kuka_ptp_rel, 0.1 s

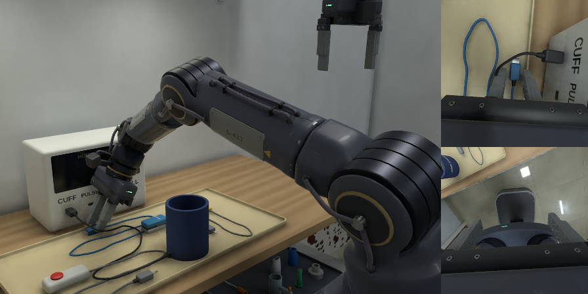R joints -45 21 -2 79 -14 93 43, 377 -13 397, 0 0 -100, 0 -100 0, 110. L joints 14 70 -1 42 -52 65 118, 654 444 28, 1 46 -89, 94 31 17, 26. Torso joints 527. Base. Camera -247 575 447, 86 -43 -26, -44 -90 1

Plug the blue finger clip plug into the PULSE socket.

L: PTP_REL {A1 -0.10, A2 0.12, A3 -0.16, A4 -0.05, A5 -0.09, A6 0.01, A7 0.39}
